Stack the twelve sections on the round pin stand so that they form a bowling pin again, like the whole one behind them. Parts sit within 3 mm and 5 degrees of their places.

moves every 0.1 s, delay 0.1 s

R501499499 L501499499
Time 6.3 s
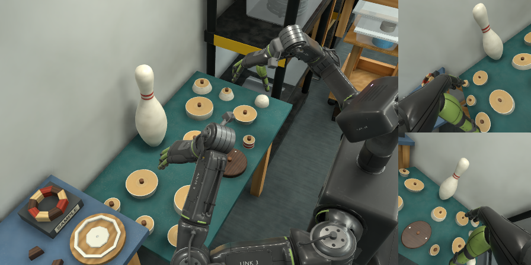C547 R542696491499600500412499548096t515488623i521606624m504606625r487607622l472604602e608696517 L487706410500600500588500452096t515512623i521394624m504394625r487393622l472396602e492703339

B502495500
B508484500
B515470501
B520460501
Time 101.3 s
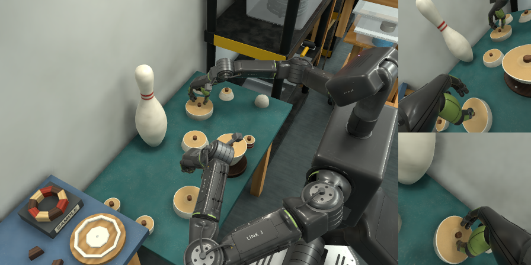C547 R499763543499600500412499548033t515523625i524571625m507571625r490541566l479539560e596721536 L494744432500600499572499430035t515478625i523428625m506429625r490460566l479461560e500706339

R501501499 L489531488500496501500
L495531494500497500500
R501500500 L499526497500498500500
R501500500 L500519499e501505500
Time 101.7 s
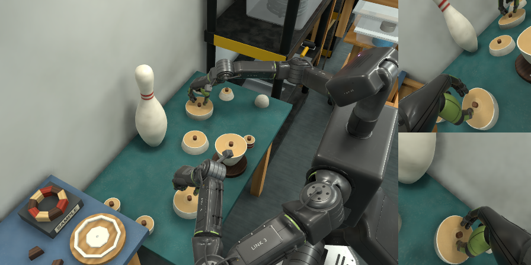C547 R498763543499600500412499548033t515523625i524571625m507571625r490541566l479539560e596721536 L488757426500600500576500435035t515478625i523428625m506429625r490460566l479461560e504710333

L500513500
R501499499 L500507500
L501503500
hold
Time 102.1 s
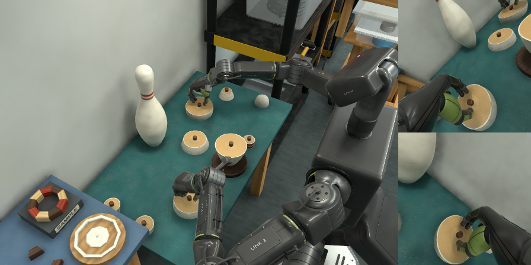C547 R499764543499600500412499548033t515523625i524571625m507571625r490541566l479539560e596722536 L488763426500600500576500435035t515478625i523428625m506429625r490460566l479461560e505712332

hold
hold
R501500500t500504499m500499500 L501500500t500497500i500501500m500501500
R501502501t501513497i499495499m500495498r500500498l500500498 L501502500t501493498i500503499m500503499r500500498l500499499
R500504501t500505499i500499500m500499500r500499500l500500499 L501505500t500498500i500501500m500501500r500499500
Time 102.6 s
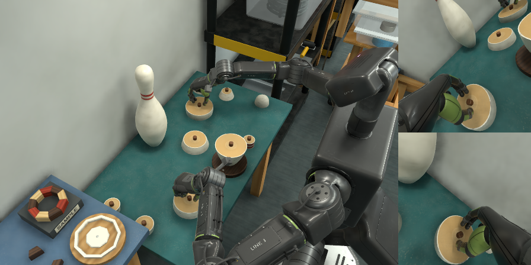C547 R498764543499600500412499548031t515524624i524571625m507571625r490541566l479539560e596722536 L488764426500600500576500435033t515476625i523429625m506429625r490460566l479461560e505712332

R500504501t501512497i499494499m500495498r500500498l500500498 L501505500t500494499i500503500m500503499r500500499
R501504500t499495502i501499501m500499502r500500501l500500501 L500505500t500501500i500499500m500500501r500500501
R501503500t500503500i500498500m500498500r500501500l501500500 L500504500t500495499i500503499m500503499r500500499
R501503500t500504499i500498499m500498499r500500498l501500498 L501503500t500501500i500501500m500500501r500500501l500501501
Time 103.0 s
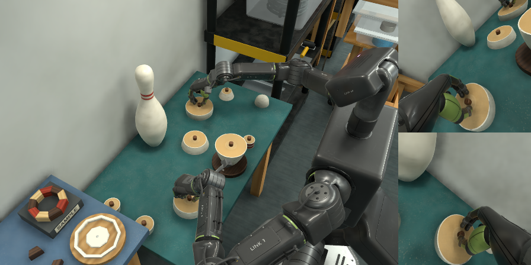C547 R498766543500600500412499548020t515532623i523567625m507567625r490540565l478539559e596723536 L488767426500600500576500435026t515472624i523431625m506431625r490460566l479460559e505713333

Rt500496501i500501500m500501500r500500501l500500501 L501502499t500495499i500503500m500502499r500500499l500500499
R501500500t499493501i500501501l500500501 Lt501492499i500504500m500504499r500500497l500500497
Rt499491502 Lt500501501i500499500m500501500r500500501l501500500
Rt500496501 Lt499506502i500499501l500500501
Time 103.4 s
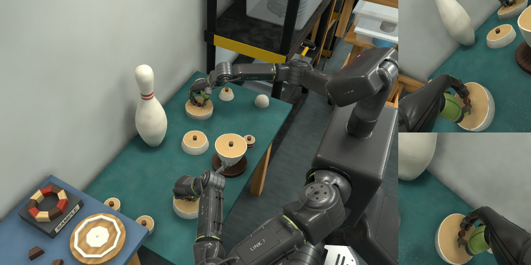C547 R498767543499600500412499548024t515528624i523567625m507567625r490540566l479539559e596723536 L488768426500600500576500435018t516467623i523434625m506434624r490460564l479461557e505714333

Rt500499500 Lt499508501m500498501r500500502
Rt500507500i500494500m500496501 Ll500500501
Lt500504500
Ri500494500m500495500 Lt500501500i501499500
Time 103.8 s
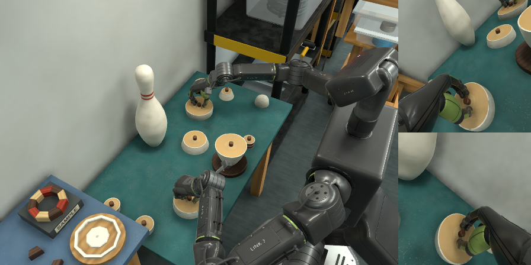C547 R498767543499600500412499548022t515528625i523564626m507566626r490540566l479539559e596723536 L488768426500600500576500435027t515474624i523433626m506433625r490460566l479461559e505714333

Rt500505500i500494500m500494500 Lt500499500
Rt500505500i500494500m500494500
Rt500505500i500494500m500494500
Rt500500499i500498499m500494499
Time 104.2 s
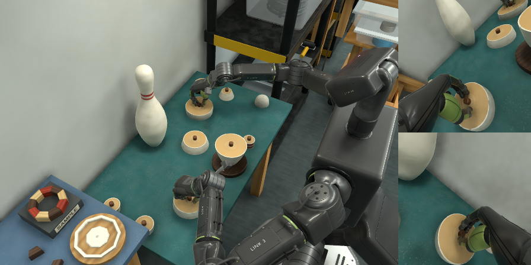C547 R498767543499600500412499548011t515533625i524558626m507559626r490540566l479539559e596723536 L488768426500600500576500435027t515474624i524433626m506433625r490460566l479461560e505714333

R501500500t501505498i499496498m500497498
Rt501511497i499494498m499496498r500500498l500500498 Lt500499500
Rt502516495i499493498m499495497r500500497
Rl501500497
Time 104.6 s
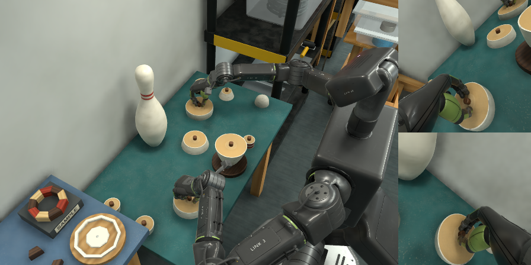C547 R498767543499600500412499548009t515534625i524557626m506558625r490540565l479539559e596723536 L488768426500600500576500435026t515474624i524433626m506433625r490460566l479461560e505714333

R500499500i498493497m500494497r500500497 Li500500499
Rr500500497l501501498
Rl501500498
Rr500500497l500500498
Li500500501
Rr500501497l500500498 Lt501500500
hold
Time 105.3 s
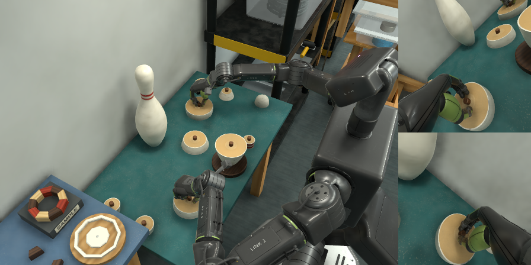C547 R498767543499600500412499548007t515535624i524557625m506558625r490540560l479540554e596723536 L488768426500600500576500435026t515474624i524432625m506433625r490460566l479461560e505714333

Rr500501498l500501498
hold
Rr499501498
hold
R501498500l500501499 Li499500500
R501497499
R501496500r500501499
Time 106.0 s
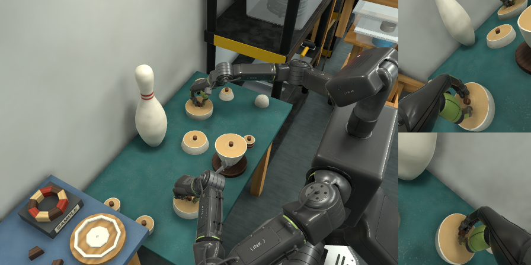C547 R498767543499600500412499548007t515535624i524557625m506558625r490542556l478541551e596723536 L488768426500600500576500435026t515474624i524433625m506433625r490460566l479461560e505714333

R500495500
R500494499
R500493499
R500494500
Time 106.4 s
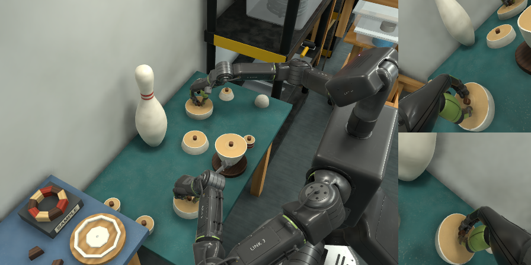C547 R498766543499600500412499548007t515535624i524557625m506558625r490543556l478542551e596723536 L488768426500600500576500435026t515474624i523433625m506433625r490460566l479461560e505714333

R501495500 Li501500500
hold
hold
Li500499500
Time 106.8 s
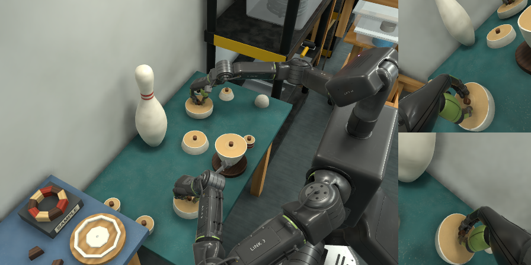C547 R498765543499600500412499548007t515535624i524557625m506558625r490543556l478542551e596722536 L488768426500600500576500435026t515474624i524433625m506433625r490460566l479461560e505714333

Lt499500501
hold
R500497499
R500495499
R501492500 Lt500501500
R501488500 Li500501500
R501483498 Lt500501499
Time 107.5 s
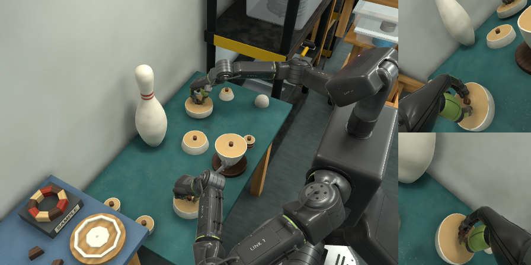C547 R498764543499600500412499548007t515535624i524557626m506558625r490543556l478542551e596722536 L488767426500600500576500435026t515473625i524432625m506433625r490460566l479461560e505714333

R501479495
R503477491500498500500
R505475487500496500500
R507475482500495500500
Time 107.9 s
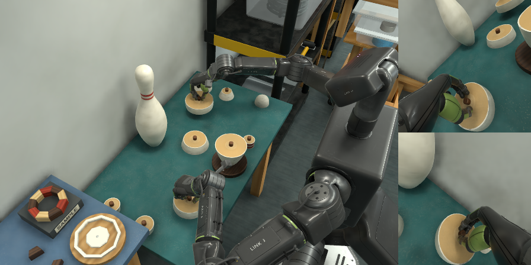C547 R499756541499600500412499547007t515535624i524557626m506558625r490543556l478542551e596719537 L488768426500600500576500435026t515474624i524433625m506433625r490460566l479461560e505714333

R509477476500495500500 Li500499500
R511478473500495500500
R513479472500494500500
R512479473500494500500t500513496r500501500
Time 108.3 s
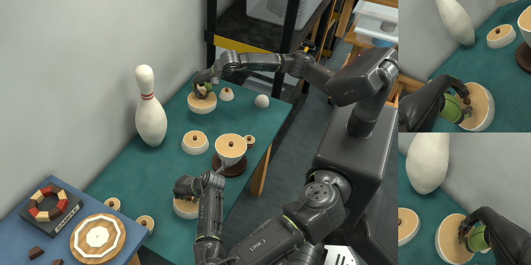C547 R502746532499600501408499540007t515535624i524557626m506558625r490543556l478542551e597715539 L488768426500600500576500435026t515474624i524433625m506433625r490460566l479461560e505714333

R511479474500495499500
R511478472499494499500
R510479471499494500500e495497499
R510481471500494500500
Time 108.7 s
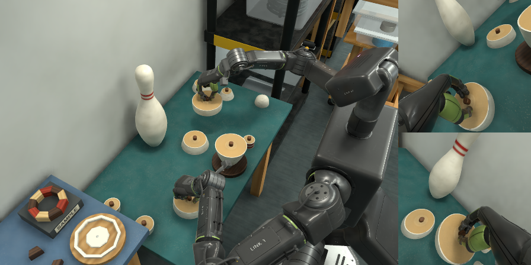C547 R507738520499600500405499532007t514535624i524557625m506558625r490543556l478542551e597713540 L488768426500600500576500435026t515474624i524433625m506433625r490460566l479461560e505714333

R512485471500494500500 Lt500500501
R514488469500495500500
R516492467500495499500
R516495466499494500500
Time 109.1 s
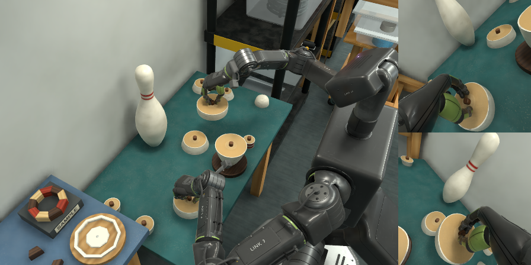C547 R512731506499600501403499524007t514535624i524557625m506558625r490543556l478542551e595711539 L488768426500600500576500435026t515474625i524432625m506433625r490460566l479461560e505714333

R515496468499494500500
R515498469500495499500
R514499469500495500500 Lt499501500
R512500470500495500500
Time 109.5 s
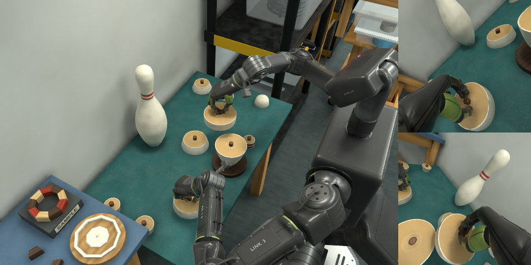C547 R518730492499600500401499516007t514535624i524557625m506558625r490543556l478542551e593711538 L488767426500600500576500435026t515473625i524432625m506433625r490460566l479461560e505714333

R511501472500495500500
R511501475500495500500
R510500479500496499500 Lt499501499
R509500481499497499500
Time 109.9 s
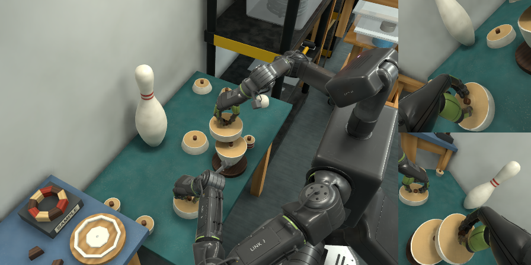C547 R523731480499600500400499508007t514535624i524557625m506558625r490543556l478542551e588712536 L488768426500600500576500435026t515474625i524432625m506433625r490460566l479461560e505714333

R507501483
R506501486e492506493
R505501489
R504503493 Lt501499500
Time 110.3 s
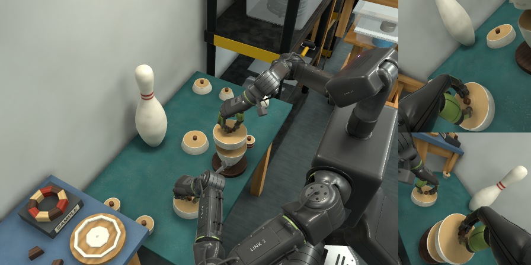C547 R526732472500600500400500505007t514535624i524557625m506558625r490543556l478542551e584713533 L488768426500600500576500435027t514475624i524432625m506433625r490460566l479461560e505714333

R503504496
R501502499 Lt501498500i500501500m500501500
R501500500 Lt501494499i500504499m500504499r500500498l500500498
R501499500 Lt501490498i499506499m500505498r500500497
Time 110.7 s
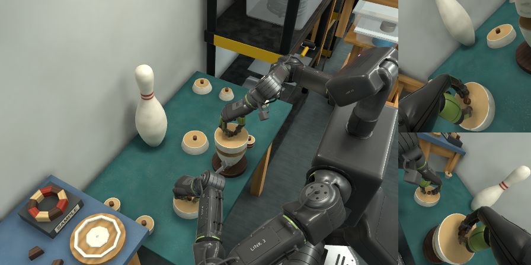C547 R526734470500600500400500505007t514535624i524557625m506558625r490543556l478542551e583715532 L488768426500600500576500435026t515474624i524432625m506433625r490460566l479461560e505714333

R501499500 Lt500501500i500499500m500499500r500500501l500500501
Lt499505501i500497501r500500502
hold
Li500497501
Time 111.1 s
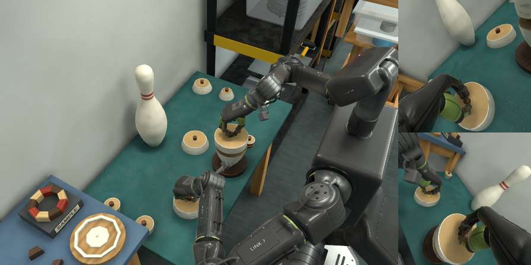C547 R526735470500600500400500505007t514535624i524557625m506558625r490543556l478542551e583715532 L488768426500600500576500435021t515471623i523435625m506434625r490460566l479461559e505714333

Li500497501
hold
R501498501 Li501497500
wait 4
R501499500
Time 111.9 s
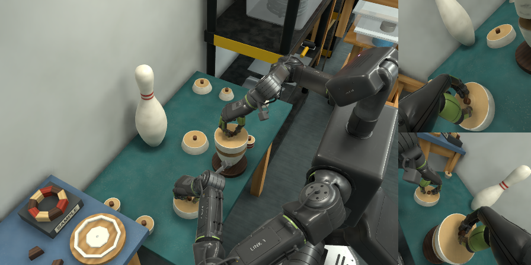C547 R526734470500600500400500505007t514535624i524557625m506558625r490543556l478542551e583715532 L488768426500600500576500435027t515474624i524431625m506433625r490460566l479461560e505714333

R501500499
Rt502513496i498492497 Li500500501
R502500499 Lt500500501
R502500500
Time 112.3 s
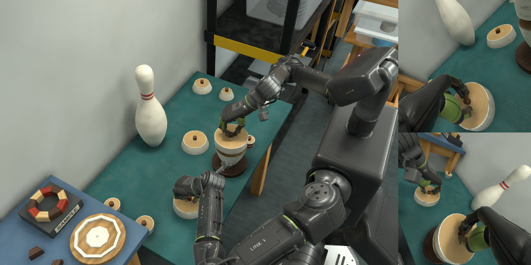C547 R526735470500600500400500505007t515535624i524557625m506558625r490543556l478542551e583715532 L488768426500600500576500435027t515474624i524432626m506433625r490460566l479461560e505714333

R501501500 Li499500500
R501501501
R502501501 Lt500500499
R501501501
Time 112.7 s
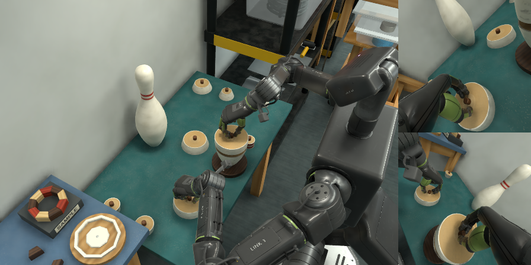C547 R527736470500600500400500505007t515535624i524557625m506558625r490543556l478542551e584716532 L488767426500600500576500435026t515474625i523432626m506433625r490460566l479461560e505714333

Li501501499
R500501500
R500502500
R501502500500500501500
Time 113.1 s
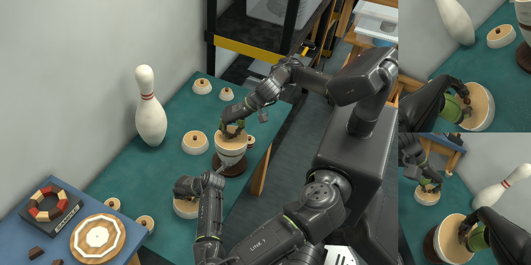C547 R526737470500600500400500505007t515535624i524557625m506558625r490543556l478542551e584716532 L488768426500600500576500435026t515474624i524433625m506433625r490460566l479461560e505714333

R501501500
R501500500 Lt500500501
R501500500
R501501500
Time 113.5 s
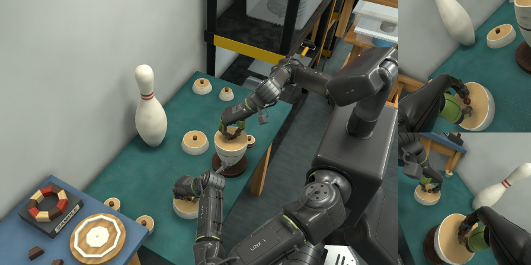C547 R526738470499600500400499505007t515535624i524557625m506558625r490543556l478542551e585717532 L488768426500600500576500435025t515473624i524433625m506433625r490460566l479461560e505714333

R501501499
R501500500 Lt501501500
R501500500
R501500500
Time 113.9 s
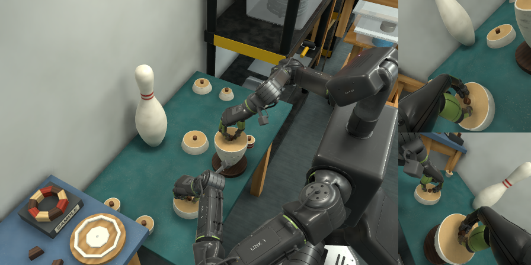C547 R526739470499600500400499505007t515535624i524557625m506558625r490543556l478542551e585718532 L488768426500600500576500435025t515473625i524433625m506433625r490460566l479461560e505714333

R502500500
R502501499
R501501499 Lt500501500
R501498500 L501499500
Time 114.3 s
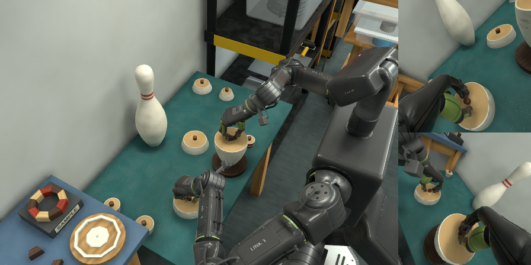C547 R526739470499600500400499505007t515535624i524557625m506558625r490543556l478542551e585718532 L488768426500600500576500435025t515473624i524433625m506433625r490460566l479461560e505714333

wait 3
Lt501502500
hold
R501499499t501510497i499494498m500496498 Lt500496500i500503500m500504500
Rt500504499i500498499m500499499
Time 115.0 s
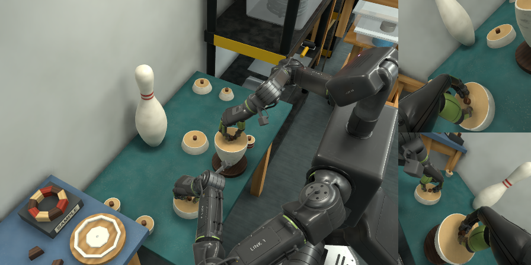C547 R526739470499600500400499505007t515535624i524557625m506558625r490543556l478542551e585718532 L488768426500600500576500435027t516475624i524433625m506433625r490460566l479461560e505714333

Rt500499500i500501500m500501500 Li500503500m500504500
Rt500497500i500503500m500503500 L500498500t500495500i500503500m500505500
Rt500495500i500505500m500505500 Lt500496500i500503500
Rt501487500i500515500m500513500r500498504l500499504 Lt500496500i500503500m500505500
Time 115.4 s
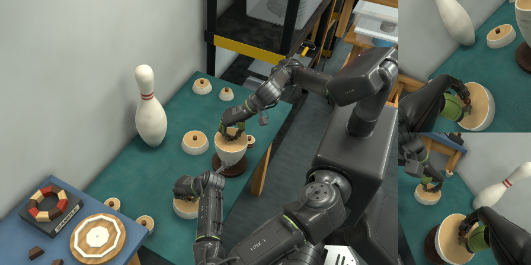C547 R526739469499600500400499505012t514532624i524559625m506560625r490543556l478542551e585718532 L488767426500600500576500435016t515469624i524437625m506439625r490460566l479461560e505713333

Rt501490500i500512500m500512500r500499503l500499503 L501499500t500496500i500504500m500505500
Rm500508500r500498507l501498506 Lt499500500m500505500
Rt500499500m500502500r500499504l500499503 Lt500501500i500504501m500499500
Rm500499500r500500504l500500503 Li499504500
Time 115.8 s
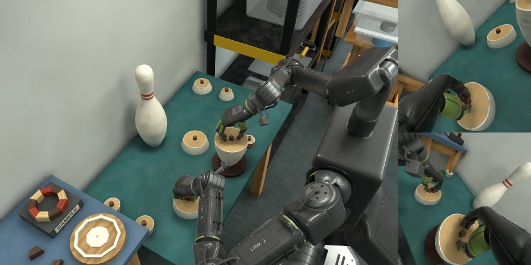C547 R526739469499600500400499505035t515522624i524571625m506572625r490541561l478540556e585718532 L488767426500600500576500435011t515467625i524441625m506443626r490460566l479461560e505713333

Rm500499500r500500502l500500502 Li499505500
R501497501r500500502 Lt500494499i499502499m500504499r500500499l500500499
R500494502r500500502 Lt500492498i499502499m500506499r500500497l500500497
R498488503r500500502l501500501 Ll501500497
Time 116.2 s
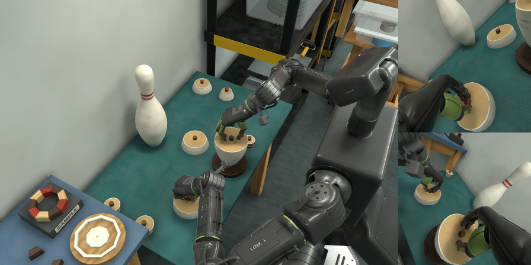C547 R526739470499600500400499505034t515522625i524572625m506571625r490541564l478540558e585717532 L488767426500600500576500435010t515467625i524443626m506442625r490460566l478461560e505713333

R494484505r500499501 Lt501492498i499503499r500500497
R486485511500501500500r500499501 Lt501491497i499504498m499505497r500500497l501499497
R478489518
R473495523500502500500 Lr500500497
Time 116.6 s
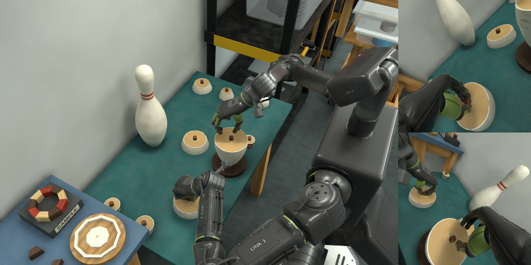C547 R521733473499600500400499506034t515522625i524572625m506571625r490540566l479540559e584714532 L488768426500600500576500435009t515466624i523442625m506443625r490460562l479460556e505713333

R471499525500503500500 Lm500504498r500500497l500500498
R470501525500503500500 Ll500500498
R469501525500503501500 Lr500499497l500500498
R470501524500503501500
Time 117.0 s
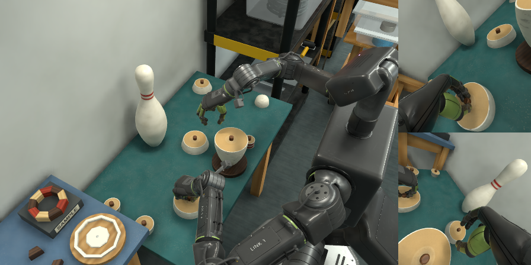C547 R508733485500600499401500510034t515522625i524572625m506571625r490540566l479540559e583712533 L488768426500600500576500435008t515466624i523442625m506444625r490460559l479460553e505714333

R472502522501503501500e492501494 Lt500491498l500499498
R475510518501503501500
R479521514500503501500 Lr500499499
R487530508500503501500
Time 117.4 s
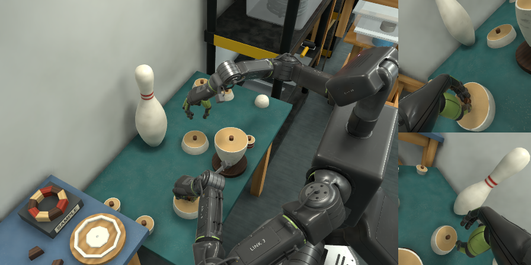C547 R496737494500600500401500515034t515522625i524572625m506571625r490540566l479540559e580712531 L488768426500600500576500435008t515466624i523442625m506444625r490459557l478459551e505713333

R494535504500503501500
R499535502500503501500 Lm500505498r499499499l500499500
R501532501500503501500
R501527501
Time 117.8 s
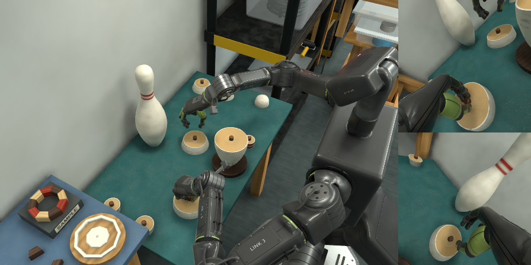C547 R493752496499600500402499519034t515522625i524572625m506571625r490540566l479540559e581719529 L488768426500600500576500435008t515466624i523442625m506443625r490458556l478458551e505713333

R502523501
R503517500
R502512500
R502507500
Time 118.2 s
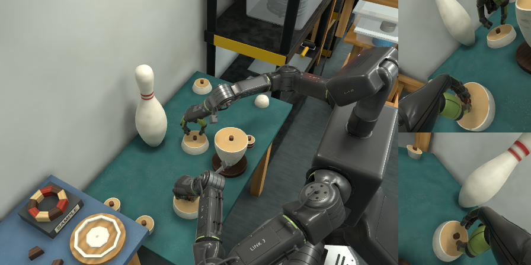C547 R493761496499600500402499520034t515522625i524572625m506571625r490540566l479540559e583723528 L488768426500600500576500435008t515466624i523442625m506443625r489458556l478458551e505713333

R502504500
hold
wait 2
R501500499t500503500i500499500m500499500
R501502499t500507498i499497499m500497499r500500499l500500499
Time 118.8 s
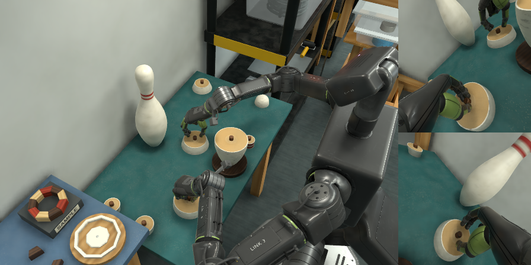C547 R493763496499600500402499520034t515522625i524572625m506571625r490540566l479540559e584725528 L488768426500600500576500435008t515466624i523442625m506443625r489458556l478458551e505713333

R501504499t500502500i500499500m500499500r500501500l500499500
R501505499t500506499i500497500m500497500r500500499
R502505499t500499500i500501500m500501500r500500501l500500501
R502505500t500505499i500497499m500497499r500500499l500500499e501506497
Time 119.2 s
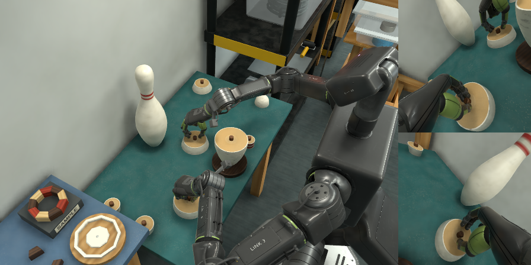C547 R493765495499600500402499520028t515527624i524570625m506569625r490541566l479539559e584725528 L488768426500600500576500435008t515466624i523442625m506443625r489458556l478458551e505713333

R501504501t500499500i500499500m500499500r500500501l500500501
R501503501t500505500i500497500m500497500r500500499l500500499
Rt501508498i499496499m500496499r500500497l501500497
Rt500497501i500501501m500501501r500500501l500500501
